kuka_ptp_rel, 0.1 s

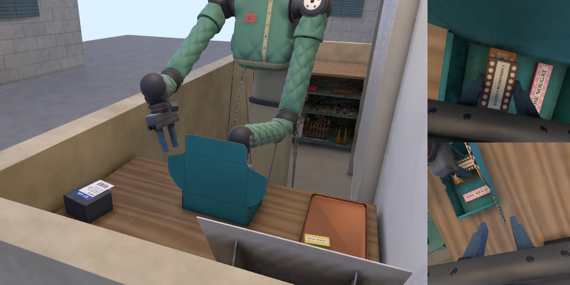R joints 49 7 -39 69 47 -94 -51, 928 38 234, 1 31 -95, 100 -5 0, 40. L joints 20 -1 0 85 -2 -89 5, 849 244 62, 26 3 -97, 10 -99 0, 49. Torso joints 944. Base. Camera 1795 709 709, -80 -46 -39, -51 86 2

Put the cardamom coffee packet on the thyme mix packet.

L: PTP_REL {A1 0.00, A2 0.01, A3 0.01, A4 -0.18, A5 0.01, A6 0.18, A7 -0.01}
L: GRIP(37.8)
